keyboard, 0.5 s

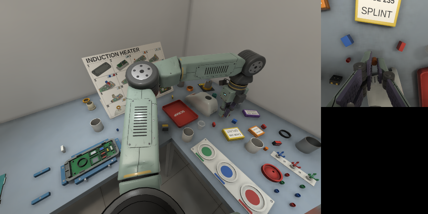R 302 417 404, 1 100 0, -96 1 -28, 9. Base. Camera 467, 0 68 73, 100 0 0

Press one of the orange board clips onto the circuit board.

> a86 r67 s43 x9
